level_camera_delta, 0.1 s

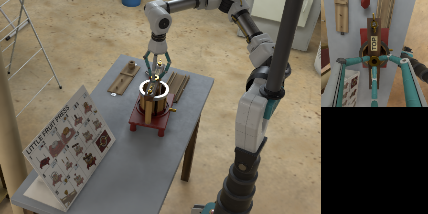R 56 1140 1498, 0 100 0, 75 1 -66, 29, tips 0 -22 199, 19 10 198, -17 10 198. Base. Camera 1378, 5 66 75, 100 -7 0

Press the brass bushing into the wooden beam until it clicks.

R500515500500500500485t500514496i482490495m516491495 B500500500
